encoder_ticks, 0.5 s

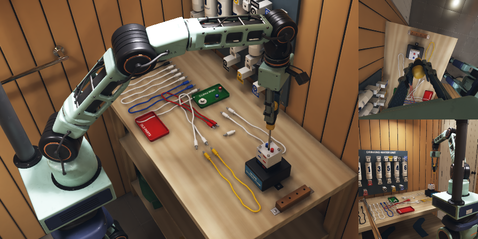R joints 34 37 22 65 -13 80 -132, 575 -219 1181, 0 0 -100, -88 -47 -1, 28. Torso joints 444. Base. Camera -28 -877 2037, 30 64 -70, 86 -50 -9
2437,2467,2293,2790,1904,2959,541,28,444,0,0,2048

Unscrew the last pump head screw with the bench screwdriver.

2359,2463,2158,2775,1986,2963,1164,0,444,0,0,2048
